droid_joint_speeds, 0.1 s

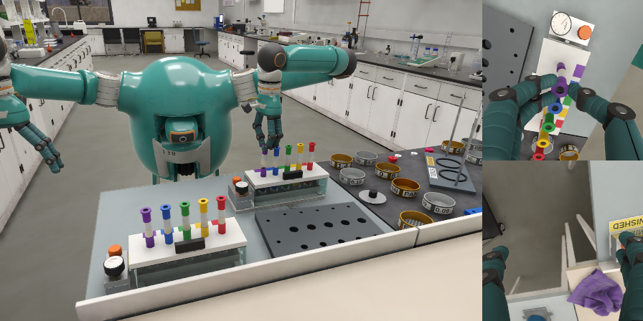R joints 117 76 -66 82 101 -107 -55, 553 -316 237, 1 0 -100, 0 100 0, 126, tips 0 -75 146, 12 74 147, -12 74 147. L joints 118 91 -68 126 -64 95 -92, 383 240 190, -4 -3 -100, -92 -39 5, 10, tips 0 13 145, 12 -14 146, -12 -13 146. Torso joints 389. Camera 1217 45 527, -90 14 -41, 15 99 1

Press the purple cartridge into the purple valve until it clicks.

[0.00, 0.00, 0.00, 0.01, 0.00, 0.00, 0.00, 0.00, 0.000, 0.000, 0.000, 0.000, 0.000, 0.000, 0.000, 0.000, 0.000, 0.03, 0.05, 0.04, 0.19, -0.12, -0.05, 0.13, 1.00, 0.000, 0.000, 0.000, 0.000, 0.000, 0.000, 0.000, 0.000, 0.000, 0.000]
